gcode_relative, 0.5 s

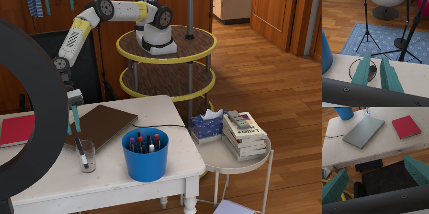R 566 9 1121, -3 79 -62, 100 1 -3, 110. L 546 858 911, -9 82 -57, 99 0 -17, 21. Camera 471 2060 1651, -18 -85 -49, -98 22 -3

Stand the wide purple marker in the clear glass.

T1 G91 G1 X-0.1 Y0.0 Z0.0
T2 G91 G1 X-74.4 Y5.1 Z13.8 A0.5 B-3.7 C-0.2 S21.0
